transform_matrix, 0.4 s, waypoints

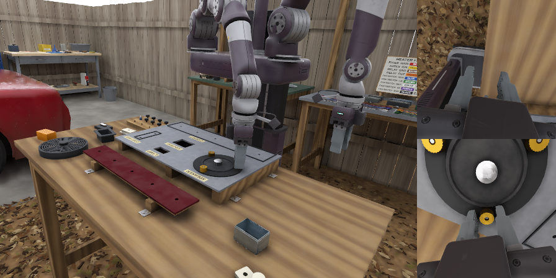R 307 222 73, 0 -1 -100, -76 -65 0, 29. L 103 432 133, 0 0 -100, 100 -6 0, 38. Base. Camera 913 643 413, -69 -63 -35, -68 73 5
right matrix: 0.647 -0.763 0.003 0.307 -0.763 -0.647 -0.008 0.222 0.008 0.003 -1.000 0.073; gripper: 0.029
left matrix: 0.061 0.998 0.001 0.103 0.998 -0.061 0.002 0.432 0.002 0.000 -1.000 0.133; gripper: 0.038
base: 0.000 0.000 0.000

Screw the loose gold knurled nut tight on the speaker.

right matrix: 1.000 -0.006 0.000 0.307 -0.006 -1.000 -0.004 0.222 0.000 0.004 -1.000 0.073
left matrix: 0.061 0.998 0.001 0.103 0.998 -0.061 0.003 0.432 0.003 0.001 -1.000 0.133
